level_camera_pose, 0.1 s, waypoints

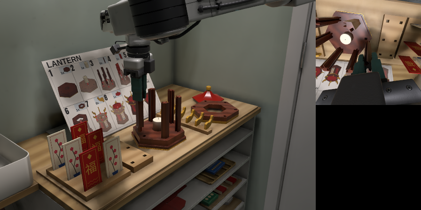R -58 347 926, 0 100 0, -41 0 -91, 17. Base. Camera 527, 0 38 93, 100 1 0
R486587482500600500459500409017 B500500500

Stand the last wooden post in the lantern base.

R488588482500600500437500423000
